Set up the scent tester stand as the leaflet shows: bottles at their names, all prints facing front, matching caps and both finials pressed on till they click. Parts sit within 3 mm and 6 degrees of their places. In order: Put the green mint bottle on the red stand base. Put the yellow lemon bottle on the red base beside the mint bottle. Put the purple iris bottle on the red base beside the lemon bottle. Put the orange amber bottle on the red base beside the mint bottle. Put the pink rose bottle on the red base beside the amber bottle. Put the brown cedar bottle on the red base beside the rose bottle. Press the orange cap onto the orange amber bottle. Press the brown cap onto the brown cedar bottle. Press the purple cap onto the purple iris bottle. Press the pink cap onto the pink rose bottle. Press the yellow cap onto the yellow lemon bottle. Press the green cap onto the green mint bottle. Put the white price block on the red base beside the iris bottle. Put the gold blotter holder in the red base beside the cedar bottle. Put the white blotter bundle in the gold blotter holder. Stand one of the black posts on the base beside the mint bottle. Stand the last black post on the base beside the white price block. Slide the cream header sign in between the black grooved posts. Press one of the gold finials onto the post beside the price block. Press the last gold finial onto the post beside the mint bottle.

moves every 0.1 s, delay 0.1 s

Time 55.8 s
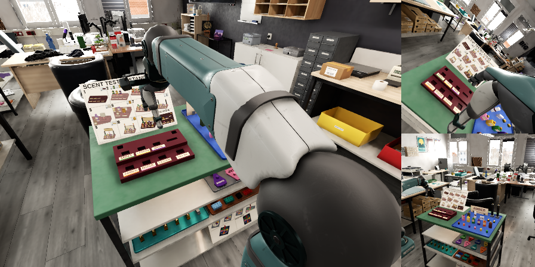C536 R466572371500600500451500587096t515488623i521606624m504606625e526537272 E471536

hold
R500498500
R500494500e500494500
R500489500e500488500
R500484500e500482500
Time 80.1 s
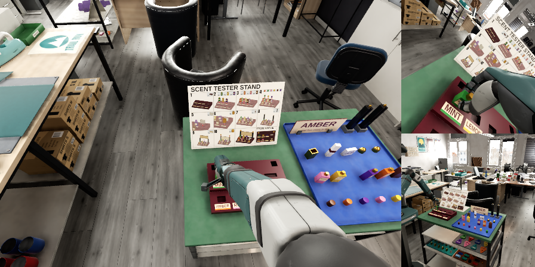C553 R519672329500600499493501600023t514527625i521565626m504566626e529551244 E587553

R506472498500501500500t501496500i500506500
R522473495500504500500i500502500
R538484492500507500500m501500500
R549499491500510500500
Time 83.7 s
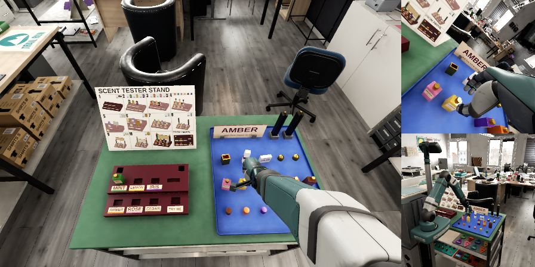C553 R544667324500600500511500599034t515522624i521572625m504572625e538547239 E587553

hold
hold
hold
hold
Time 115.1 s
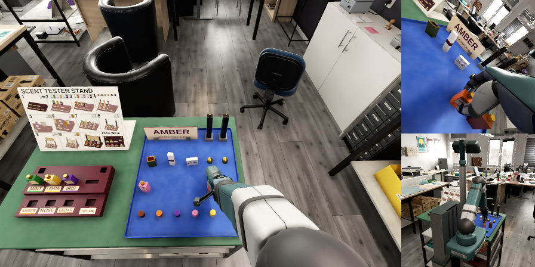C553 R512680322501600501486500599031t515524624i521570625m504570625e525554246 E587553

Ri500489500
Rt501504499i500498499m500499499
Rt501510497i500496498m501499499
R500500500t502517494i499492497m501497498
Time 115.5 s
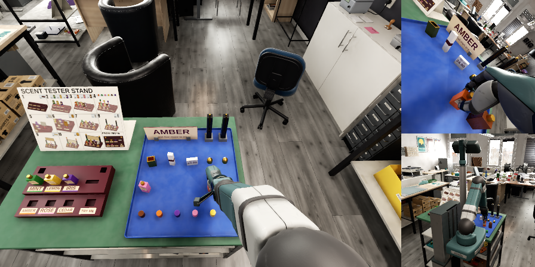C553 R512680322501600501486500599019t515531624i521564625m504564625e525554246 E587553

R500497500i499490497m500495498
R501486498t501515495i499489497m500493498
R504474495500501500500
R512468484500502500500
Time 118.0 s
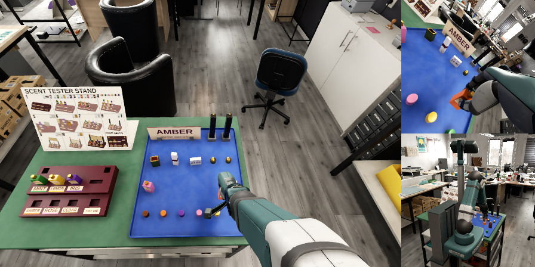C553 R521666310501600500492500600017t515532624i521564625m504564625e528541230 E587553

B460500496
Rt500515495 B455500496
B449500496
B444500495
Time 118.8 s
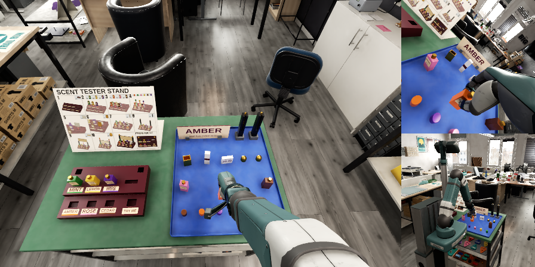C553 R521666310501600500492500600017t515532624i521564625m504564625e526541230 E587553

B428501494
B425501495
B424500496
B423500495
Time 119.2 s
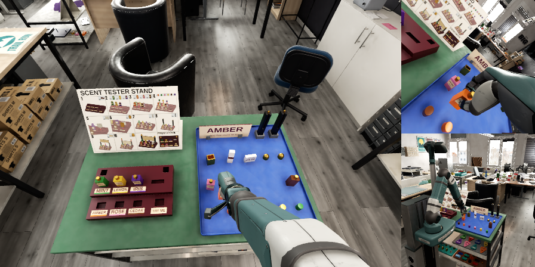C553 R521666310501600500492500600017t515532624i521564625m504564625e526541230 E587553

B423500494
B423501493
B424501494
B425500495
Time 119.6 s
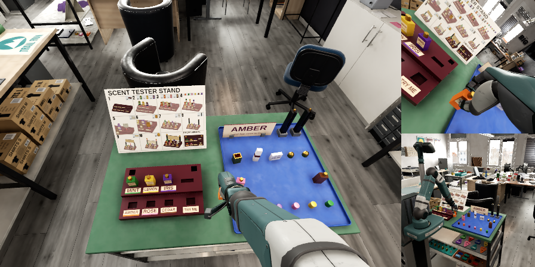C553 R521666310501600500492500600017t515532624i521564625m504564625e530541230 E587553

B427500496
B430500495
B433500495
B437500495
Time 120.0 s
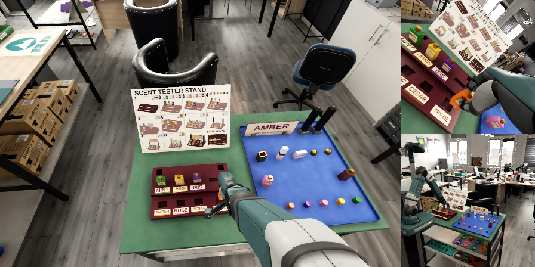C553 R522666310501600500492500600017t515532624i521564625m504564625e531541230 E587553

B441500495
B445500495
B450500496
B455500496
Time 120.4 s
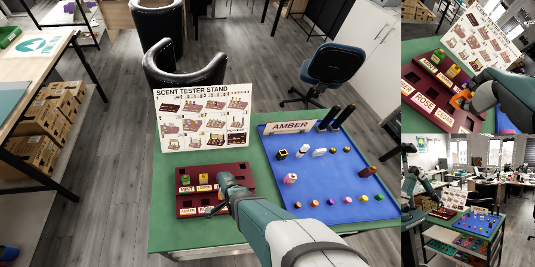C553 R521666310501600500492500600017t515532624i521564625m504564625e530541230 E587553

B461500497
B467500497
B473500498
B479500498
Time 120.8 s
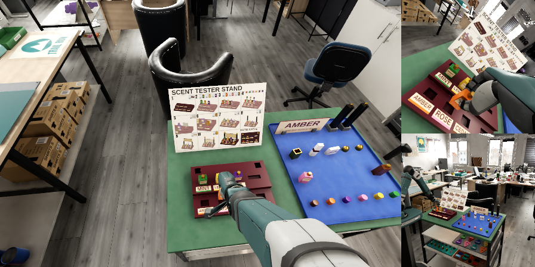C553 R522666310501600500492500600017t515532624i521564625m504564625e531541230 E587553

B486500499
B493500500
hold
hold
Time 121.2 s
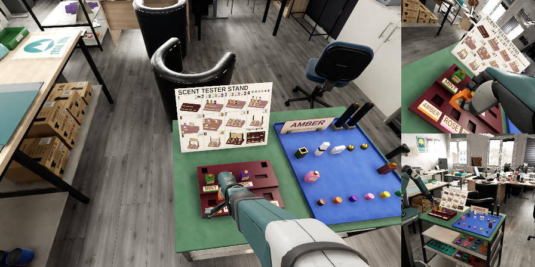C553 R522666310501600500492500600017t515532624i521564625m504564625e531541230 E587553

hold
Rt500514496i500490497m500493497
hold
hold
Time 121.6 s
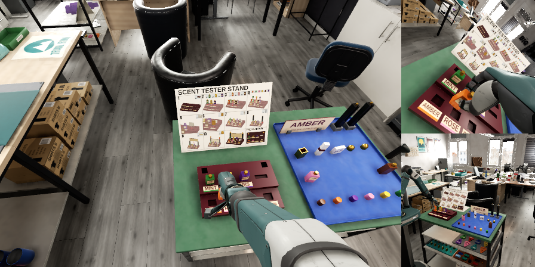C553 R521666310501600500492500600017t514531624i521563625m504564625e530541230 E587553

R490500495502499501500
R480501491503498502500
R478506491503497502500
R482512493501497501500
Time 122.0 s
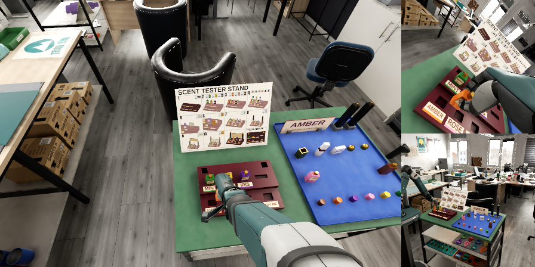C553 R517666308499600503491497600017t514531624i521563625m504563625e529541229 E587553

R489515497
R495513499500499500500
R498510499
R499507499t502516495i500491497
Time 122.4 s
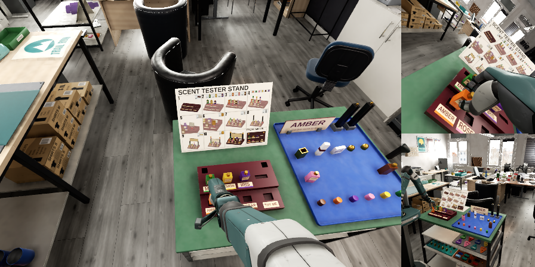C553 R513672306499600504487496599017t514531624i521563625m504563625e527544234 E587553

R500504500
hold
R500500500
hold
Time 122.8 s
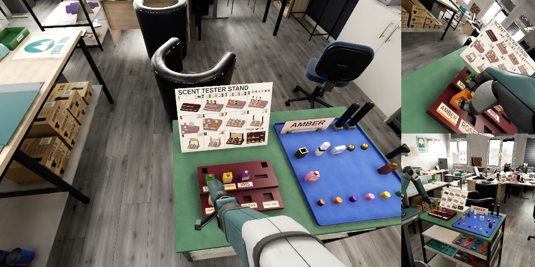C553 R513674306499600504487496599017t514531624i521563625m504563625e527544235 E587553

hold
R500502499
R499504499
R499505499
R500505500
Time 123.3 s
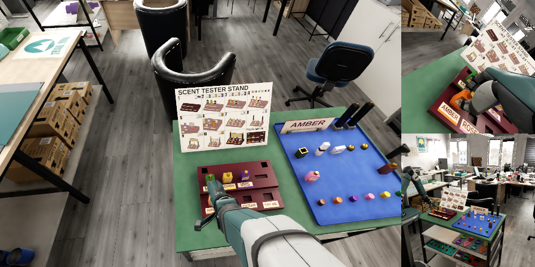C553 R512675306498600504487496599017t514531624i521563625m504563625e526545236 E587553

R500505500
R500505500
R500506500
R500506499
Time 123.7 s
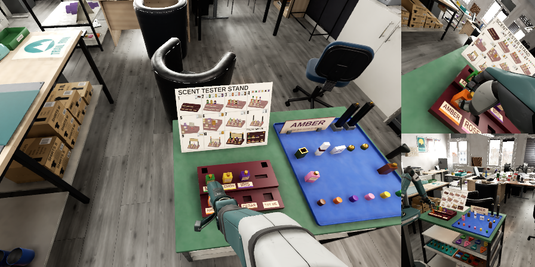C553 R512677306498600504487496599017t514531624i521563625m504563625e526546237 E587553

hold
hold
R500500500
hold
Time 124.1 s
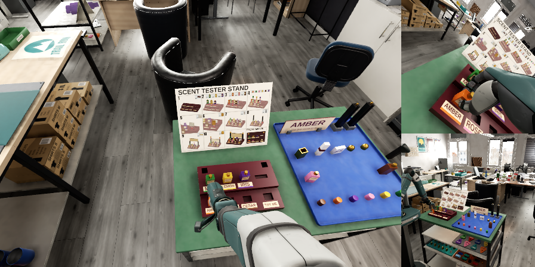C553 R512678306498600504487496599017t515531624i521563625m504563625e526547239 E587553

Rt501513496i500492498m500495498
Rt501506499i500497499m500498499
R500499499t500499500i500501500m500501500
Rt500497500i500503500m500503500
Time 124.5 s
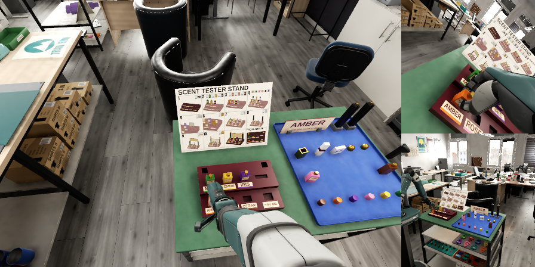C553 R512678306498600504487496599018t515530624i522563625m503564625e526547239 E587553

R500498500t500496500i500504500m500505500
R500488500t500493500i500507500m500507500
R501475500m500505500
R511467504500503500500i500503500
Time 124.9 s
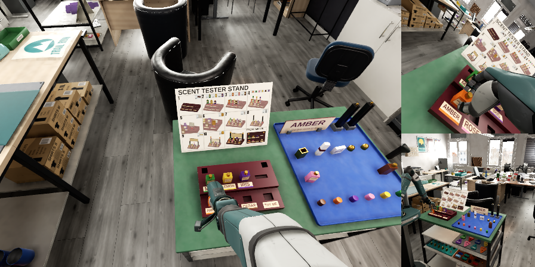C553 R513673306499600504487496599032t514524624i522570625m503571625e527544234 E587553

R524467510499506500500
R538474516499509500500m501500500
R547482520499510499500t501500500
R553489521499511499500
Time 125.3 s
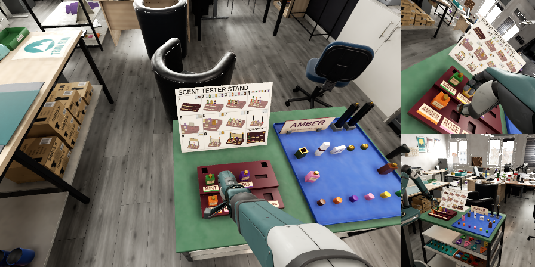C553 R523663311499600503497497600034t514522624i522571625m504571625e530540228 E587553

R555495522498511499500
R556498522498511499500
R555500521499511500500
R548500518500509500500
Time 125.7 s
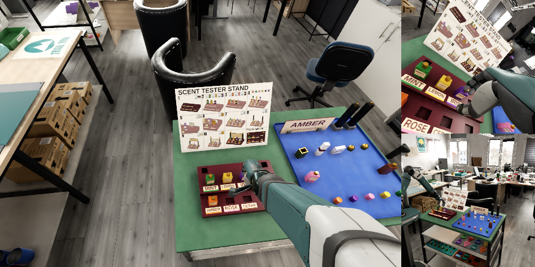C553 R547661321499600500515500599034t515522624i522571625m504571625e539543233 E587553

R538500513500506499500
R523500507500503499500
hold
hold
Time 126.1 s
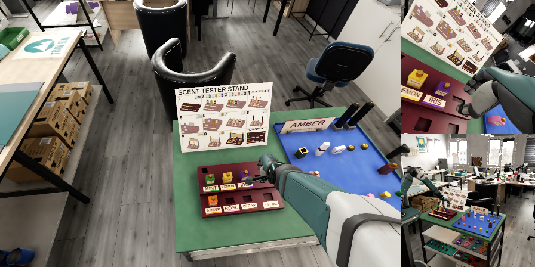C553 R557661325500600500520500598034t515522624i522571625m504571625e542545235 E587553

R501500499500500500500
hold
hold
B505500500
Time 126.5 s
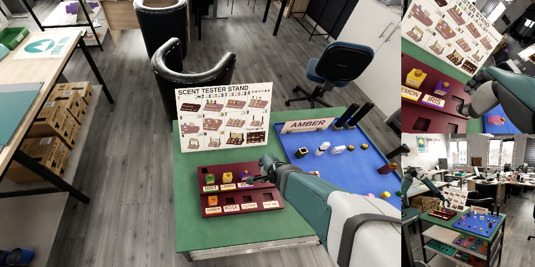C553 R558661324500600500521500598034t515522624i522571625m504571625e543545235 E587553

B515500502
B528500504
B540500506
B550500508
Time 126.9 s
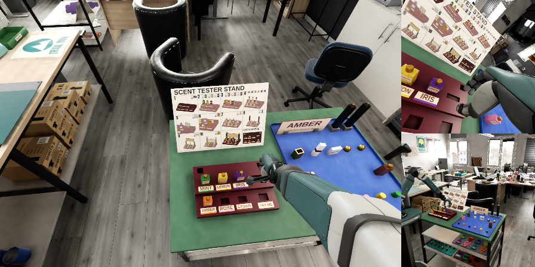C553 R558661324500600500521500598034t515522624i522571625m504571625e541545235 E587553

B558501510
B563501510
B567501509
B567501509
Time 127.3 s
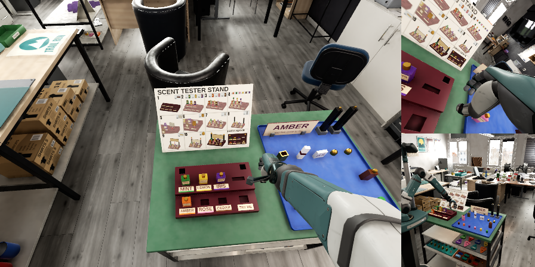C553 R558661324500600500520500598034t515522624i522571625m504571625e540545235 E587553

B565501509
B561500508
B553500507
B543500507
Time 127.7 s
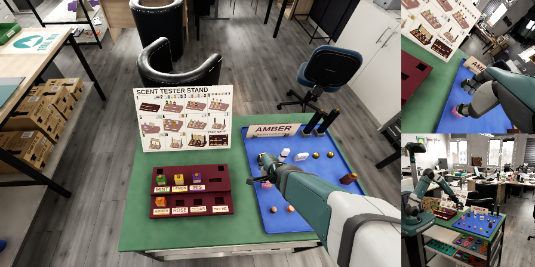C553 R558661324500600500520500598034t515522624i522571625m504571625e540545235 E587553

B532500505
B520500503
hold
hold
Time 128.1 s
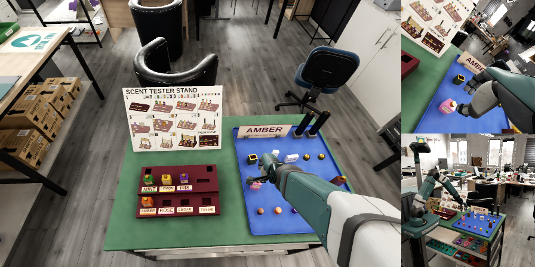C553 R557661324500600500520500598034t515522624i522571625m504571625e542545235 E587553

hold
hold
R502500500
hold
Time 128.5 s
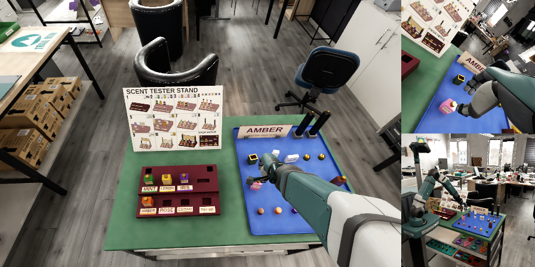C553 R558661324500600500520500598034t515522624i522571625m504571625e543545235 E587553

hold
hold
R500513499
R498526499500501501500
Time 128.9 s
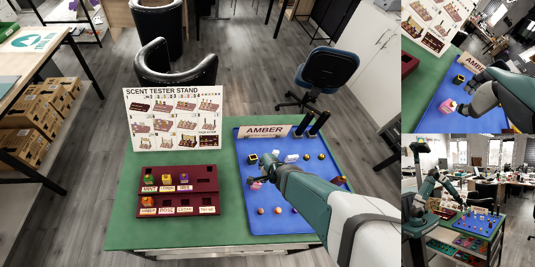C553 R558661325500600500520500598034t515522624i522571625m504571625e543545235 E587553

R498533499
R499533499
R500531499
R500526500
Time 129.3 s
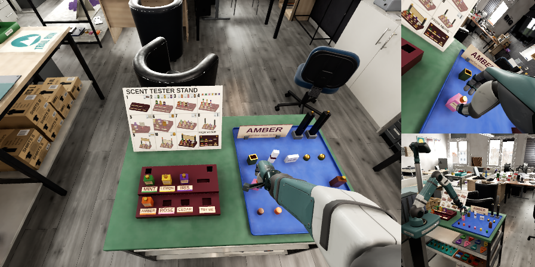C553 R557674324499600500521500598034t515522624i522571625m504571625e544550242 E587553

R500516500
hold
hold
hold
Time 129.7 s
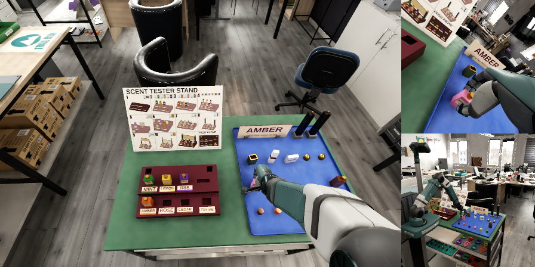C553 R557680324499600500521500598034t515522624i522571625m504571625e545555247 E587553

Rt500505500i500495500m500495500
Rt500511500i500489500m500489500
Rt500509500i500491500m500492500
Rt500505499i499498499m500499500
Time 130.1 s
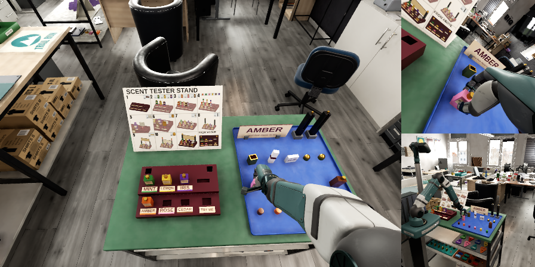C553 R557680324499600500521500598020t515529624i522564625m504564625e545555247 E587553

Rt501510497i499495498m500499499
Rt501517495i499491497m500496498
R499498500i500489497m500494498
R495489498500499500500i500488497m500493498
